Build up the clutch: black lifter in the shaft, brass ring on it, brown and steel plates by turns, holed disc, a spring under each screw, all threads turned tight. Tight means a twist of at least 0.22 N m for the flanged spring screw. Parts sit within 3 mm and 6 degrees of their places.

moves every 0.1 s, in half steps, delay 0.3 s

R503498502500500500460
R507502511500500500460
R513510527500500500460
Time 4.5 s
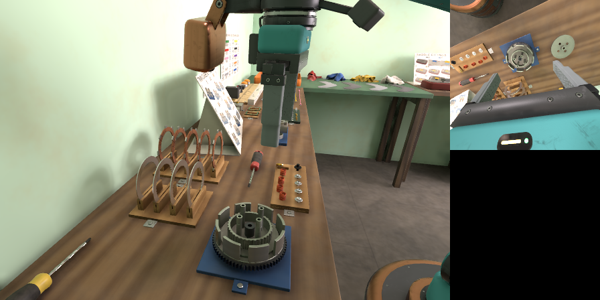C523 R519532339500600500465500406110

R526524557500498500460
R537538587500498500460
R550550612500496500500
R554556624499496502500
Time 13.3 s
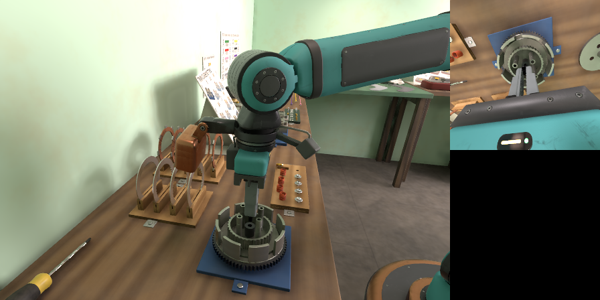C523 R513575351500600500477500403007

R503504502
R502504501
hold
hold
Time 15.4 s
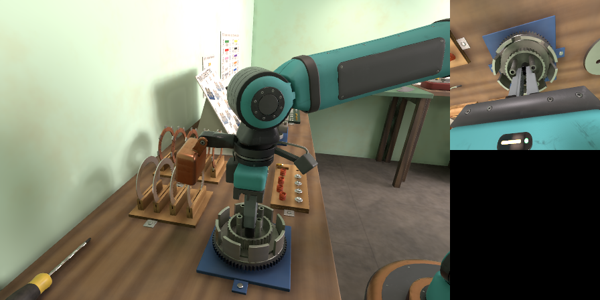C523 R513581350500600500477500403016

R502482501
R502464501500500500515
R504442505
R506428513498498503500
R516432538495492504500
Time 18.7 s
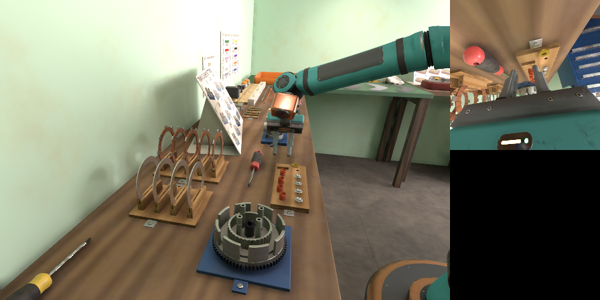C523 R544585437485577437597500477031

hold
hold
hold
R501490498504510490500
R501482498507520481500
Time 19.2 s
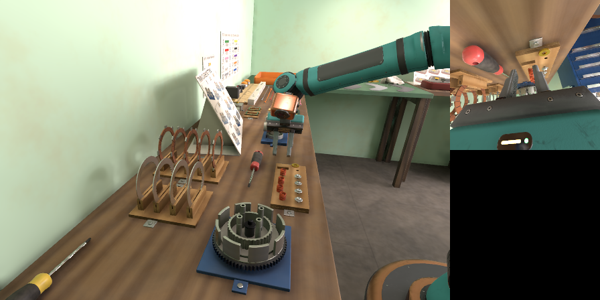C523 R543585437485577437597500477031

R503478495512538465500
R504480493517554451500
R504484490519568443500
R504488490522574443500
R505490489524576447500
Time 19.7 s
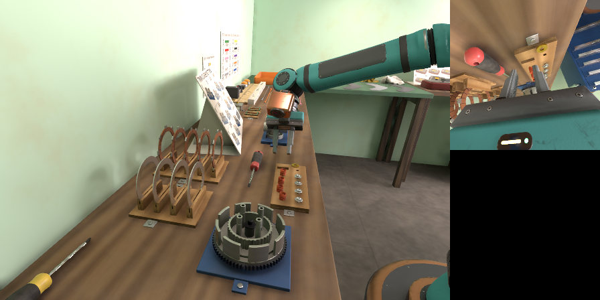C523 R543583437487580442594492467031

R506492487525580449500
R504494486527582453500
R504496486530584460500
R504496486532584464500
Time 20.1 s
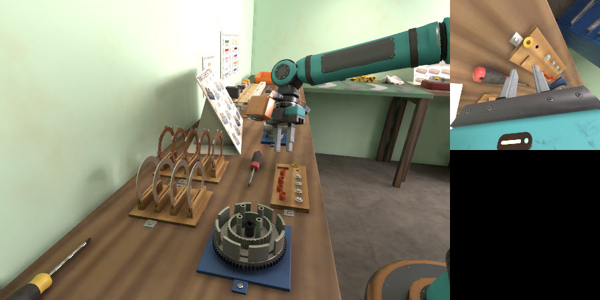C523 R544581435494590457565470430031

R503496483534586469500
R503496483535588475500
R502498485537590479500
R504498486538590484500
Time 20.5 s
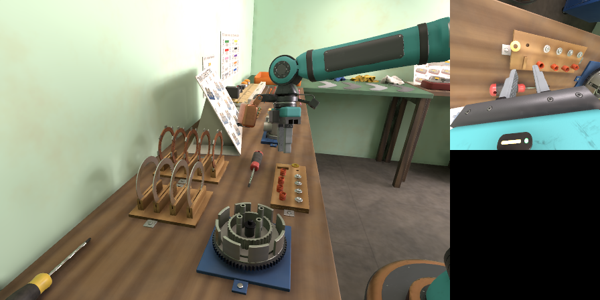C523 R544581433502597474514474404031

R502498485540590490500
R502498485540588497500
R502498485541588502500
R501500487541588507500
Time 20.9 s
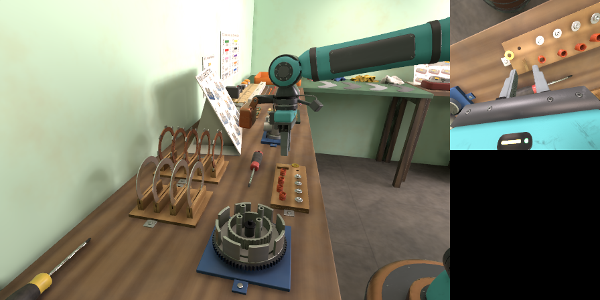C523 R545581431508599493459497409031

R501500487542588512500
R501502487541588517500
R501504487541586521500
R500506488538580526500
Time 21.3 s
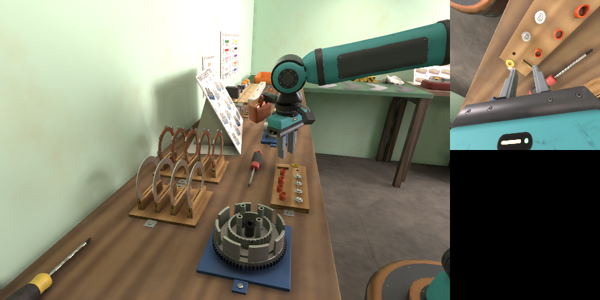C523 R545581428510599513418515444031

R500510488535570527500
R501514491527552522500
R502516494518536513500
R502512497508518505500
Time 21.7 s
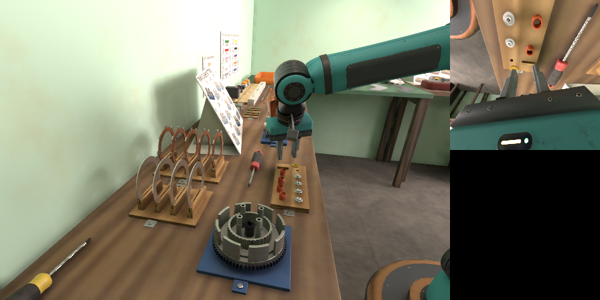C523 R545582426510594532401512497031

R503506499503508502500
R503498499
hold
hold
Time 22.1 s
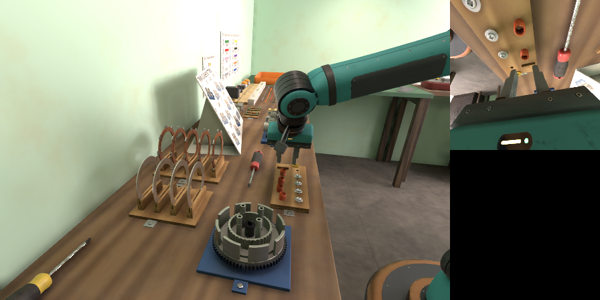C523 R545585425510590542403500523031

hold
hold
R502498501
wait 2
R503490502495490497500
R503484502489476491500
R504478505477454483500
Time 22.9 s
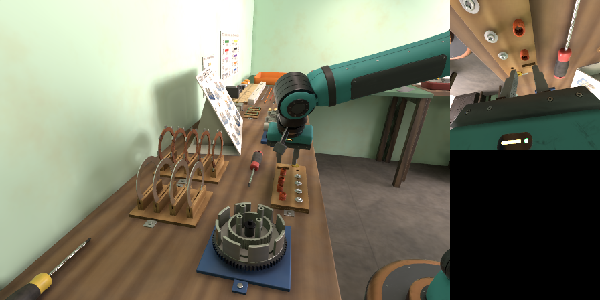C523 R545585425510590542403500524031

R505482508470436476500
R505486510462422474500
R507488511461416475500
R507490511461414480500
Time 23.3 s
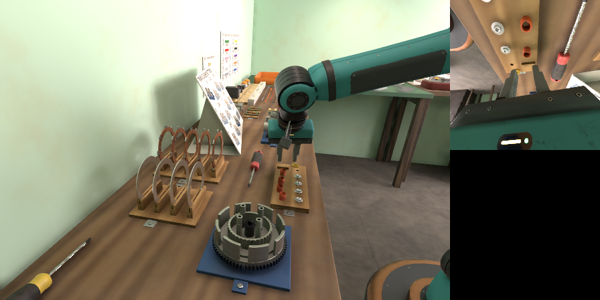C523 R545582425510593536401508506031

R506494513460412484500
R504496512459412490500
R504496512460410496500
R504496512461410502500
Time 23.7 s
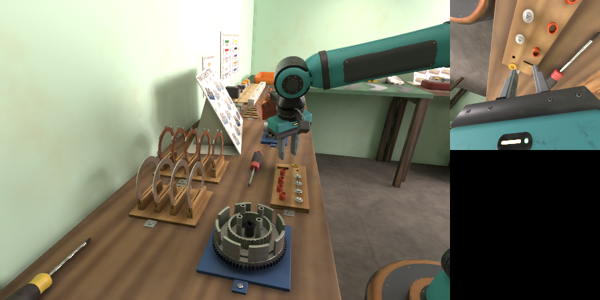C523 R546581427510598519413518455031

R506496513462410507500
R504498512462410511500
R504498512463412517500
R504496512464412523500
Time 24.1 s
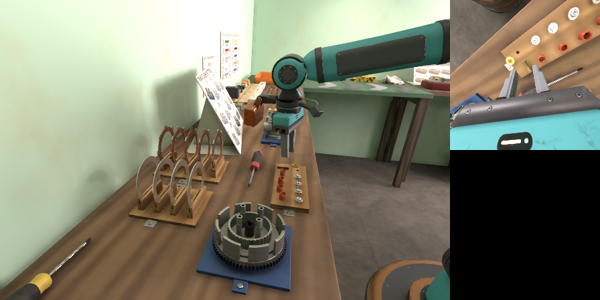C523 R546580429508600499450503413031

R503496514467412526500
R503498514468414532500
R501500513469414537500
R502502511471416543500
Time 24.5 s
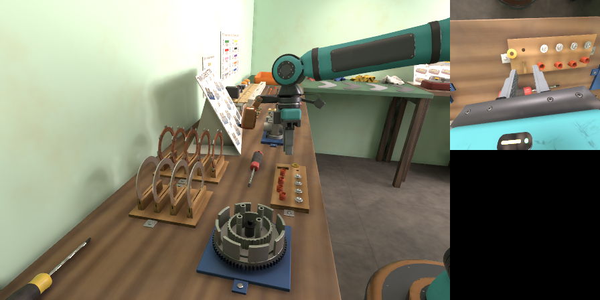C523 R547580432504598480503480402031

R502502511473418547500
R502504511475420551500
R502506508477424554500
R501510506480430554500
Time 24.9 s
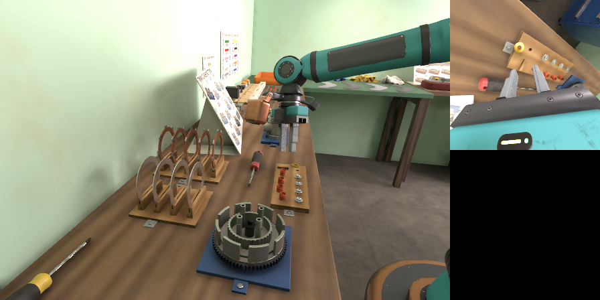C523 R547581434497593462556471423031

R501514503484438551500
R501516503487452539500
R502516501490468527500
R501510498494484513500
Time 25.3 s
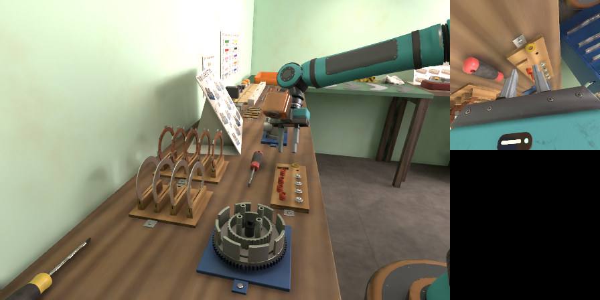C523 R547582436489584447591487460031

R501504498
hold
hold
R501490498503510492500
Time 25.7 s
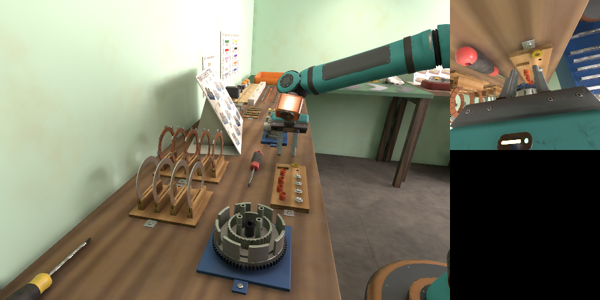C523 R547585436486579440598500478031

R501482498506520483500
R502478497512540465500
R503480495517554454500
R504484490521568447500
R502486489523574446500
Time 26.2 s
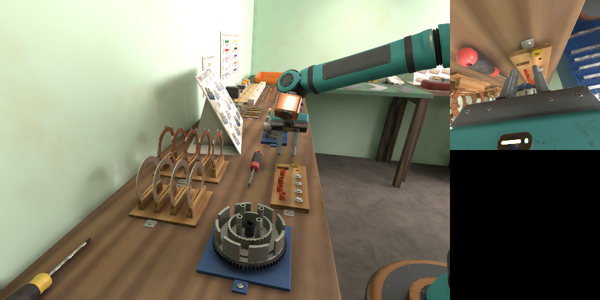C523 R547584436487580441596496473031

R503490488526578448500
R501492487528582452500
R501494487529584457500
R502494485531584463500
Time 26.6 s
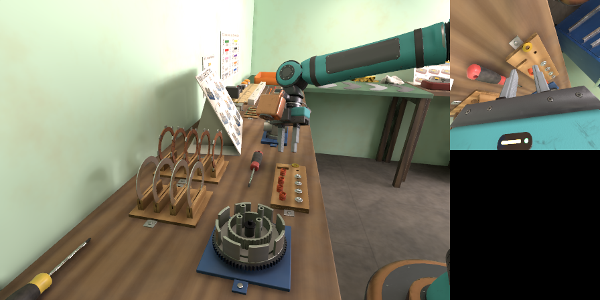C523 R547581435493589455575475439031

R501496487532586468500
R500496486534586472500
R500498486536588477500
R500498486537588483500
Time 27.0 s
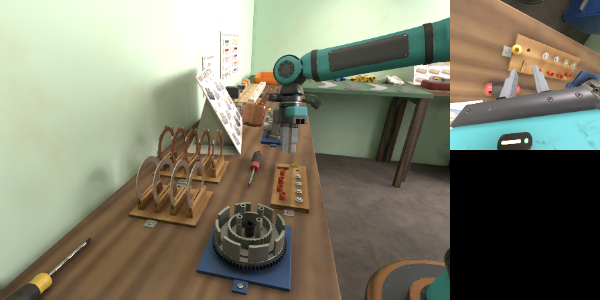C523 R547581433501596473528473408031

R501498487538590489500
R500496486539590494500
R500498486540588500500
R500500486540588504500
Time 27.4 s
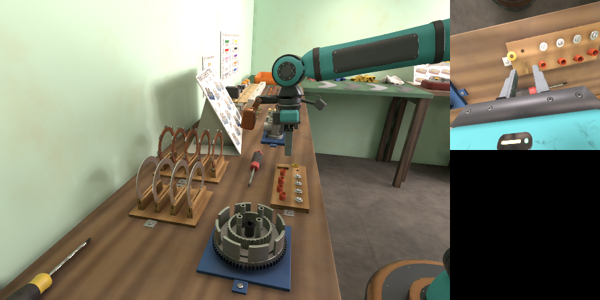C523 R547581430507599491474493404031

R500500486541588510500
R499502487541588514500
R499502487541586521500
R499504487541584526500
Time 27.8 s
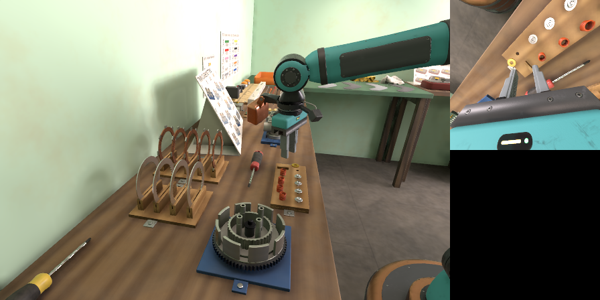C523 R547581428509599511428514432031

R500508488538578529500
R499510490534570529500
R500516493527552522500
R500516496518536513500
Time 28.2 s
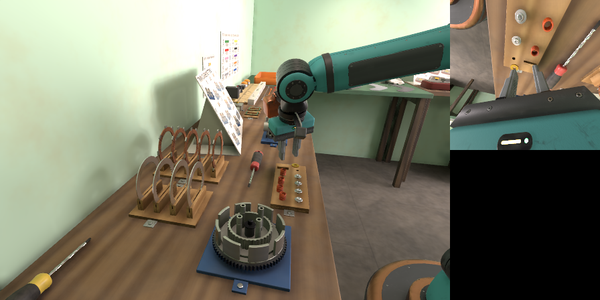C523 R546581426509595530403515482031

R501512498
hold
hold
R503498499500500500500
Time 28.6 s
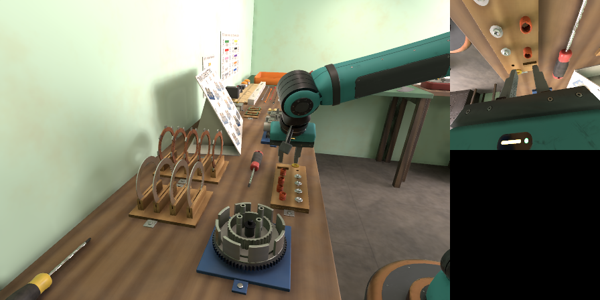C523 R546584424509589544402501519031

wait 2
R510494511492502502500
R519488522481502504500
R533480537461502509500
R543472548444500514500
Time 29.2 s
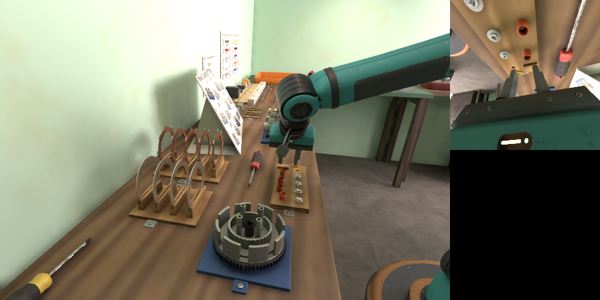C523 R546585424510589544402500522031

R543480548440500516500
R537496542447500516500
R524516525465500511500
R513526513481500504500
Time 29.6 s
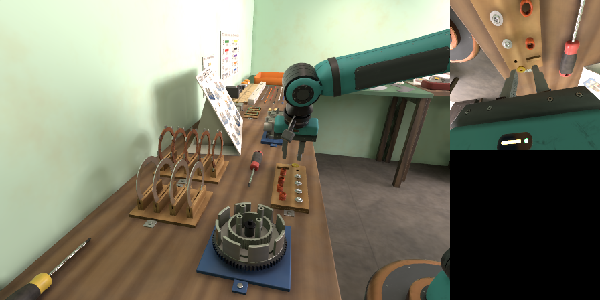C523 R550583430507596526403501523031

R505522503
hold
hold
hold
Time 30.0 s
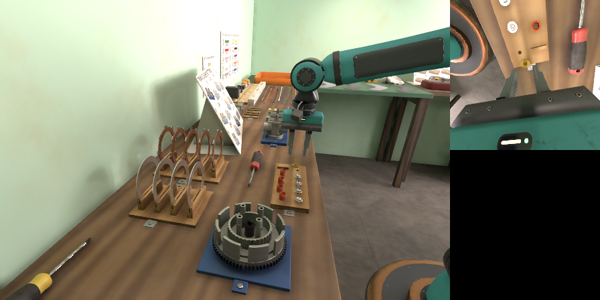C523 R555584435500600500403499522031

R501504498
R499512497
R499524497
R501532498
R500532500
